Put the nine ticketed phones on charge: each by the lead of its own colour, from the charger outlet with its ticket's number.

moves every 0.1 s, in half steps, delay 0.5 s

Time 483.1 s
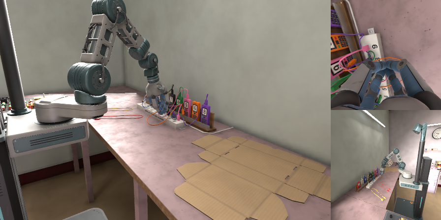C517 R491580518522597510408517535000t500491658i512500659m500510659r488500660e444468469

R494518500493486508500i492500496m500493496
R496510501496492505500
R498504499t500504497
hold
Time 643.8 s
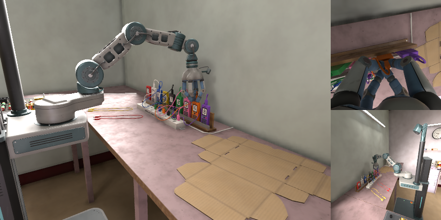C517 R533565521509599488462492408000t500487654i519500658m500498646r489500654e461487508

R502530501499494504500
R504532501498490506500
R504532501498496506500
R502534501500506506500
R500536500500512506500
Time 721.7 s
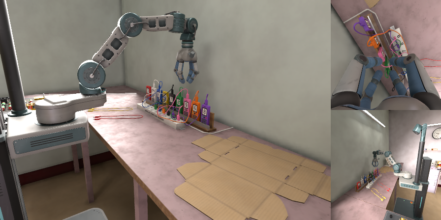C517 R523541531500600503417498556032t500475658i526500657m500526658r474500657e457479501

R484500504499500502500
R465502506499500504500
R436504512498500508500
R413504518497500510500
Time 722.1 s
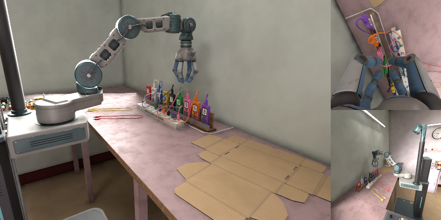C517 R522541532500600500413500549032t500475658i526500657m500526658r474500657e455480506

R397506521497500511500
R391506521496500513500
R392506520496500513500
R392506520496502513500
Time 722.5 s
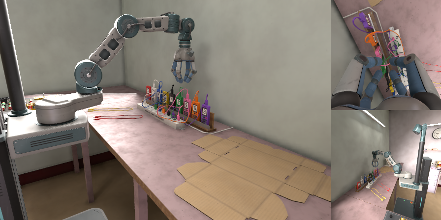C517 R518541533499600500413499549032t500475658i526500657m500526658r474500657e452479506

R389506521495502515500
R391508521495500515500
R394512520496500513500
R392518518498500514500
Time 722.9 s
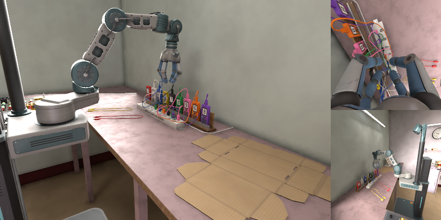C517 R498543537491600498413493549032t500475658i526500657m500526658r474500657e439473507

R396530519498500514500
R402542519498502514500
R404552519496502513500
R405556517496500513500
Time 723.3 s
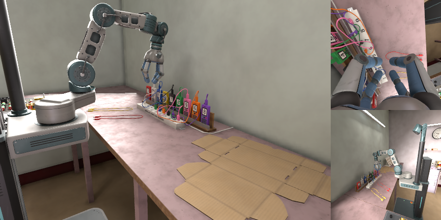C517 R474544541482598495415487550032t500475658i526500657m500526658r474500657e426468508

R407558516498500512500
R409560518498500512500
R407558518497500511500
R407558518497500511500
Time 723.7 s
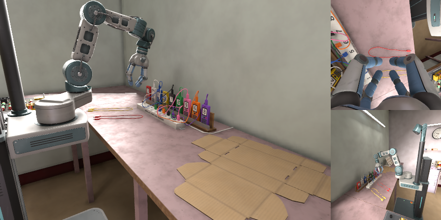C517 R452550545473596493416480551032t500475658i526500657m500526658r474500657e416466508

R407558518499500510500e481514530
R407558516499502510500
R411556517497502510500
R420550516499500510500
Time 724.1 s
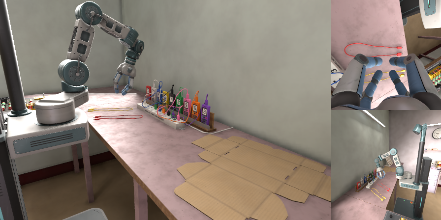C517 R431562549464593491419474552032t500475658i526500657m500526658r474500657e411467511

R438538513500500508500
R460524507
R482512503499500502500
hold
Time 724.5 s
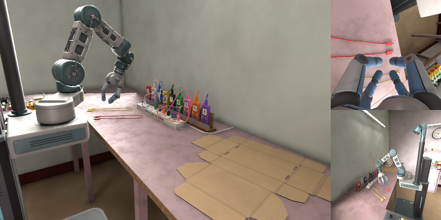C517 R411575553457590489421469553032t500475658i526500657m500526658r474500657e407469518

hold
R500498500
hold
R502502494500502506500
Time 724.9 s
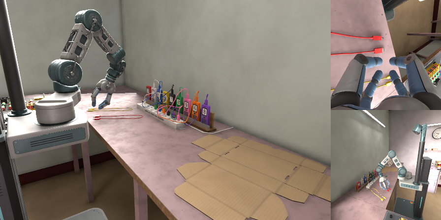C517 R397583555452587488423465553032t500475658i526500657m500526658r474500657e406473524

R505508489498502512500
R510514482496502522500
R511518476493502531500
R511522472492502535500
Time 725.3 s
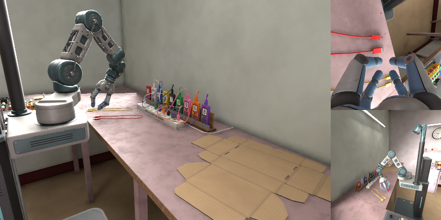C517 R397584556452587487423465553032t500475658i526500657m500526658r474500657e406473524

R512522472492502533500
R506522479495502524500
R503522489496500513500
R501522496498500506500
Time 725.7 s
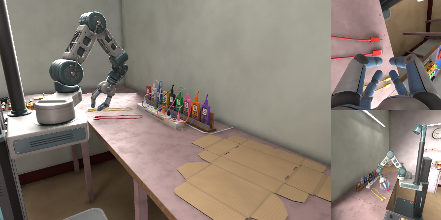C517 R397585553444582487427459555032t500475658i526500657m500526658r474500657e413476526

R501520498
R502514499
R500508500
hold
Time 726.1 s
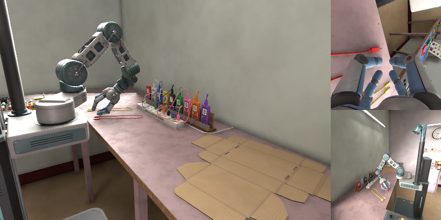C517 R399589548427567484438447558032t500475658i526500657m500526658r474500657e430486529

R499506502t500497501r498500501
hold
Rt500496501r497500502
Rt500497501i495500500m500495500
